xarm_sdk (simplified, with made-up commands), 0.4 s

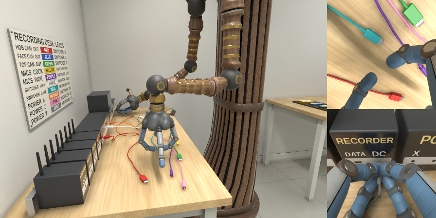R 679 -400 48, 91 -3 -41, -31 -70 -64, 6, tips 0 -14 178, 9 -2 178, 0 12 179, -20 0 178. L 450 407 55, 0 0 -100, -100 4 0, 28, tips 0 24 163, 146 0 158, 0 -24 162, -143 0 160. Base. Camera 535 1171 436, -14 -96 -25, -99 15 -3
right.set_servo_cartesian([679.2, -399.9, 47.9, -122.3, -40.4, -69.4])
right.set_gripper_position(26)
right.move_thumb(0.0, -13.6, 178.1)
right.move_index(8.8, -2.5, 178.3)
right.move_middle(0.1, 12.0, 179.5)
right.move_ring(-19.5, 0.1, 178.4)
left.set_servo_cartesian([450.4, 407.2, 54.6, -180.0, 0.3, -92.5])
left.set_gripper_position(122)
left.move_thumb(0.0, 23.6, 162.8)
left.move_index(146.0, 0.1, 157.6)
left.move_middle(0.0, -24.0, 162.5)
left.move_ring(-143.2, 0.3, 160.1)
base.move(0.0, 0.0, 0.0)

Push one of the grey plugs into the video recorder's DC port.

right.set_servo_cartesian([677.3, -400.1, 48.2, -122.4, -40.5, -69.4])
right.set_gripper_position(0)
right.move_thumb(-1.0, -3.6, 173.1)
right.move_index(-4.2, -0.4, 170.4)
right.move_middle(1.1, -6.0, 168.5)
right.move_ring(-5.5, 0.1, 171.4)
left.set_servo_cartesian([450.4, 407.3, 54.6, -180.0, 0.3, -92.5])
left.move_thumb(0.0, 24.2, 163.4)
left.move_index(146.1, 0.1, 157.8)
left.move_middle(0.0, -23.9, 162.6)
left.move_ring(-146.7, 0.3, 156.7)
base.move(0.1, 0.0, 0.0)
